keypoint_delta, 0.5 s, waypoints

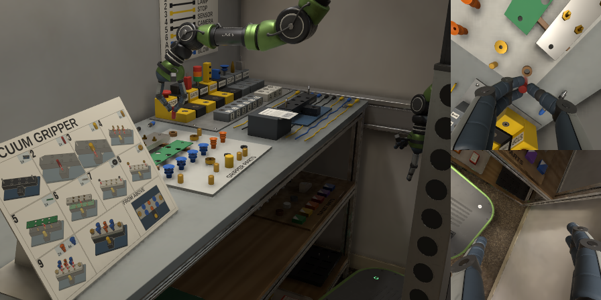R 667 719 1811, -14 87 48, -4 -49 87, 126, tips 0 -75 146, 12 74 147, -12 74 147. L -170 471 1656, 2 100 1, -99 3 -13, 3, tips 0 9 145, 12 -10 146, -12 -11 147. Base. Camera 1440, 0 35 94, 100 -1 0

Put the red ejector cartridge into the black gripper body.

R500500500t500500500i500500500m500500500 L598446548507499502498499501t500492497i500506498m500508497 B500500500
